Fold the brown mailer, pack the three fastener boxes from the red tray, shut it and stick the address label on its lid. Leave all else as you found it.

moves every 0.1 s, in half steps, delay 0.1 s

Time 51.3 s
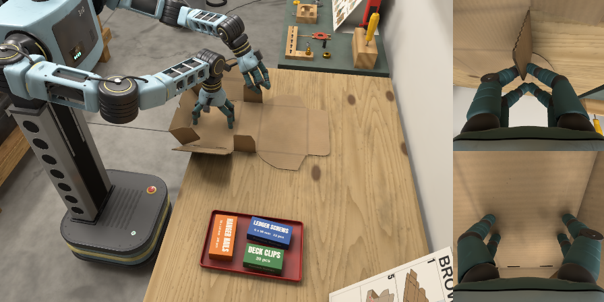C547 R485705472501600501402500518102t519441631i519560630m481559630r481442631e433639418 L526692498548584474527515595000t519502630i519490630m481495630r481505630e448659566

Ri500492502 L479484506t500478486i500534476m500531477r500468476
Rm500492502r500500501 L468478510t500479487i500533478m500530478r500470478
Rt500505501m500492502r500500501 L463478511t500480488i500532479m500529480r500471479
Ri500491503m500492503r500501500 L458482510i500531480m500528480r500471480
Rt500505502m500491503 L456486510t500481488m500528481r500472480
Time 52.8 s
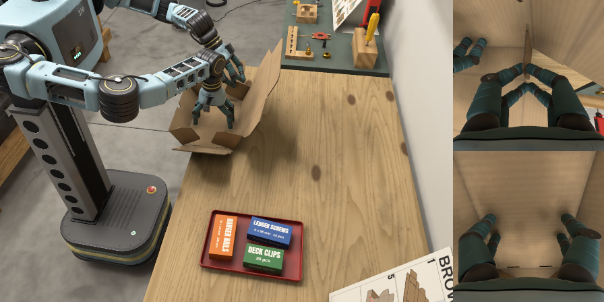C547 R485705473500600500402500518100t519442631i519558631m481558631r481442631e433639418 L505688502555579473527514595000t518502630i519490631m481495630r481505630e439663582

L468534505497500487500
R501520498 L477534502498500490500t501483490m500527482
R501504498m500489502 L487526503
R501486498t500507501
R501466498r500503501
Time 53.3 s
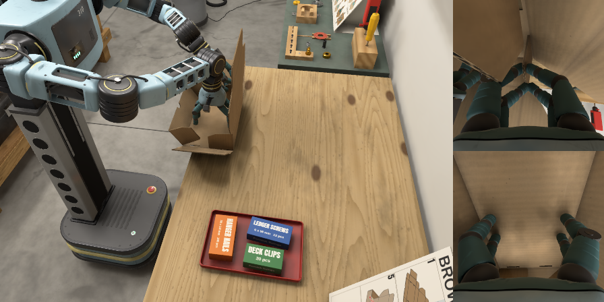C547 R485705473500600500402500518098t518442631i519556631m481558631r481442631e433639418 L498692503562573471529513595000t518502630i519489631m481495630r481505630e433665587

R500446497t500507500i500492500m500493500r500506500
R495420491501502498500t500510499i500492498m500492498r500511499
R492404481504508498500t500510499i500493498r500510499 L500514500
R486412470509524495500t500511500i500491499m500492499r500511500
R482428462516542490500t500512500i500489500m500489500r500512500 Lt501484491i499531480r500473482
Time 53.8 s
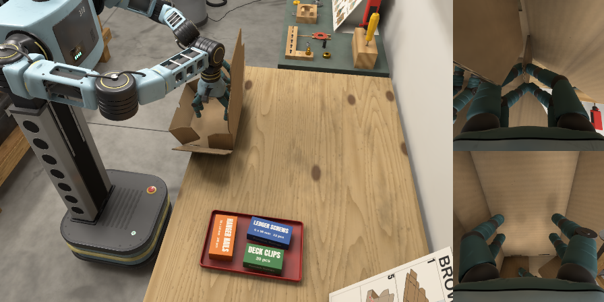C547 R485694471501600501402501519070t518457631i519543631m481543632r481452631e433634415 L498692503563572470529513595000t518502630i519489631m481495630r481505630e432665588

R479452457523556485500t500512500i500488500m500488500r500512500
R475466454527564483500t500512500i500488500m500488500r500512500
R474478456528568482500t500505500i500495500m500490500r500512500 Li499531480
R473482457528570482500t500505500i500495500m500495500r500511500 Lt501484492i499531480
R473484457529570480500i500496500m500496500r500505500 Li499531479
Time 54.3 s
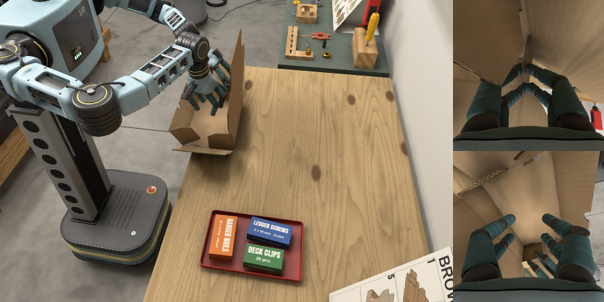C547 R481683463514598513416505553039t518473631i519528631m481528631r481468631e425631397 L498692503563572470529513595000t518502630i519489631m481495630r481505630e432665587

R473484457529570480500t500504499i500494499m500494499r500505499 Li499531479
R472486459529570480500t500511497i500483495m500482495r500516495e435504434 Li499531479
R472486459530570483500t500499500i500499500m500499500r500502500 Li498531479
R473486460530570483500t500497501i500504501m500504501 Li498531479
R473486460528570482500 Li498531479
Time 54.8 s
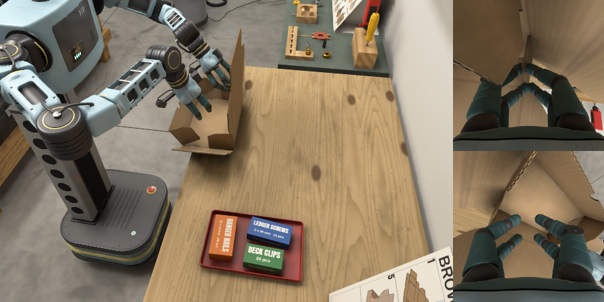C547 R476680455536591519452500588020t518481630i519517629m481516629r481482629e412633382 L498692503563572471529513595000t518502630i519489631m481495630r481505630e432665587

R473488460529570480500 Li498531479
R473494463528568482500m500502500 Li498531479
R477516471523554485500r500499500 Li498531479
R484538482515536491500 Li498531479
R489544491507518495500 Li498531479
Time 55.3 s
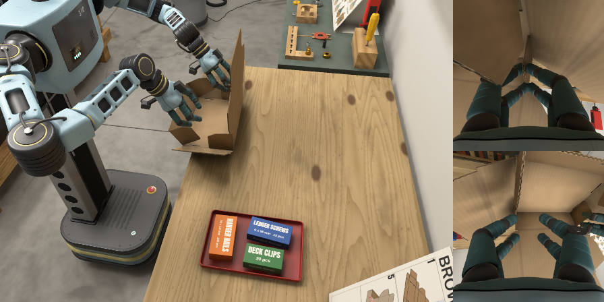C547 R471678447556582514497485599032t518476631i519524631m481524631r481476631e401635374 L498692503563572471529513595000t518502630i519489631m481495630r481505630e432665587

R494538498 Li498532479
R494530501 Li498532479
R496524502t500505500i500495500m500495500r500505500 Li498532479
R497518500 Lt501485492i498532479
Rt500505500i500495500m500495500r500505500e500498500 Li498532479
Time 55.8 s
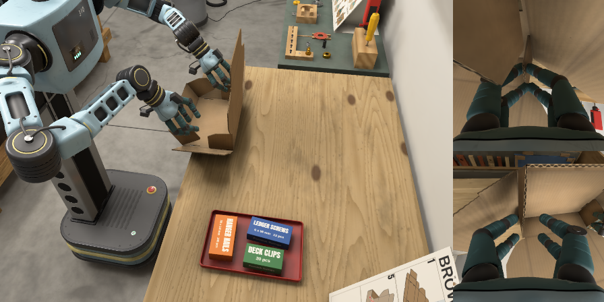C547 R470685446559580512504482598030t518477631i519523631m481523631r481477631e398639374 L498692503563572471529513595000t518502630i519489631m481495630r481505630e432665587

R500504500t500505500i500495500m500495500r500505500 Li498532478
Rt500505500i500495500m500495500r500505500 Li498532478
Rt500505500i500495500m500495500r500505500 Li498532478
Rt500505500i500495500m500495500r500505500 Li498532478
Rt500505500i500495500m500495500r500505500 Li498532478
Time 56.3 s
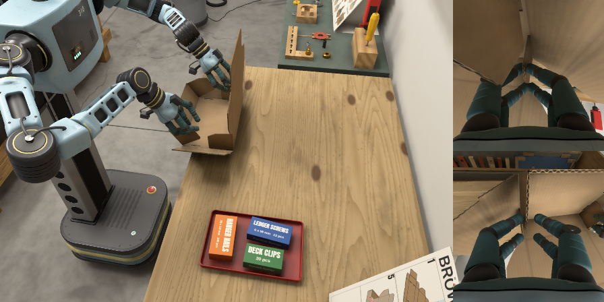C547 R470686446559580512504482598014t518486631i519516631m481515631r481484631e398639374 L498692503563572471529513595000t518502630i519489631m481495630r481505630e432665587

Rt500505500i500495500m500495500r500505500 Li498532478
Rt500506500i500495500m500495500r500505500 Li498532478
Rt500506500i500495500m500495500r500505500 Li498532478
Rt500502500i500495500m500495500r500505500 Li497532478
Rt500504498i500494498m500496498r500505498 Li497532478
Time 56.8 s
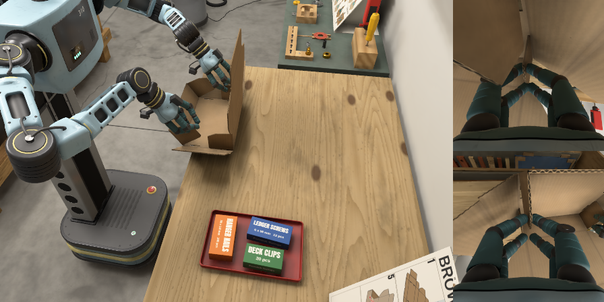C547 R470686446559580512504482598001t518493632i519510631m481508631r481492631e398639374 L498692503563572471529513595000t518502630i519489631m481495630r481505630e432665587

Rt500512494i500482491m500485492r500515492 Li497532478
Rt500519489i500473483m500475484r500525484 Li497532478
Rt500521487i500470479m500473481r500527481 Li497532478
R502500501501502498500t500520488i500470480m500473482r500527482 Li497532478
R511504499499502494500 Li497532477
R521510499498500490500 Li497532477
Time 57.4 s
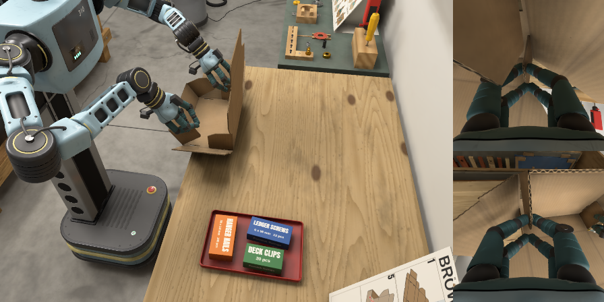C547 R470686446559580512504482598000t518495630i519508631m481505630r481495630e398639374 L498692503563572471529513595000t518502630i519489631m481495630r481505630e432665587

R529516496497500487500 Li497532477
R531520497497500485500 Li497532477
R529526496498500483500 Li497532477
R527528496498500483500e495532506 Li497532477
R522530495499500486500e492536506 Li497532477
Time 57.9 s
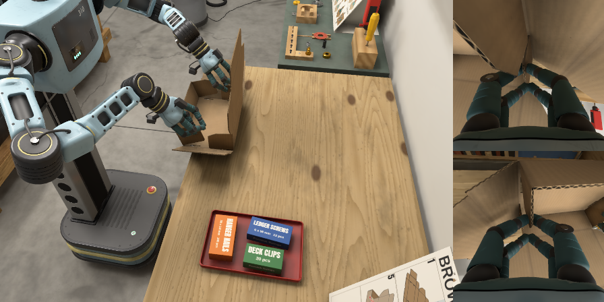C547 R475689445565575511503483598000t518496630i519508631m481505630r481495630e399641374 L498692503563572471529513595000t518502630i519490630m481495630r481505630e432665587

R515528497498500490500t501518490e491536505 Li497532477
R508522499498500493500 Li497532477
Li497532477
R500508500 Li497532477
Li497532477
